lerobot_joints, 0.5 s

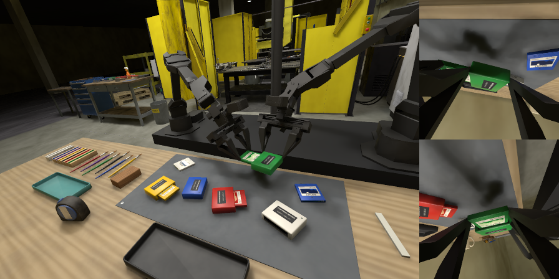R joints 54 28 84 29 34 -44, 362 43 935, 13 64 -76, -98 19 0, 56. L joints 65 6 115 -49 43 85, 338 126 940, 63 -14 -76, 21 98 -1, 59. Camera 830 245 1232, -74 -51 -43, -51 85 -13
{"right_j1.pos": 54.2, "right_j2.pos": 27.7, "right_j3.pos": 83.6, "right_j4.pos": 28.9, "right_j5.pos": 34.2, "right_j6.pos": -43.9, "right_grip.pos": 85, "left_j1.pos": 64.7, "left_j2.pos": 6.4, "left_j3.pos": 114.9, "left_j4.pos": -48.9, "left_j5.pos": 42.7, "left_j6.pos": 85.4, "left_grip.pos": 90}

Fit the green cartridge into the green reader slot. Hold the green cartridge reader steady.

{"right_j1.pos": 54.6, "right_j2.pos": 29.5, "right_j3.pos": 80.7, "right_j4.pos": 28.5, "right_j5.pos": 35.2, "right_j6.pos": -42.9, "right_grip.pos": 69, "left_j1.pos": 64.9, "left_j2.pos": 6.5, "left_j3.pos": 114.9, "left_j4.pos": -48.9, "left_j5.pos": 42.4, "left_j6.pos": 85.4, "left_grip.pos": 75}
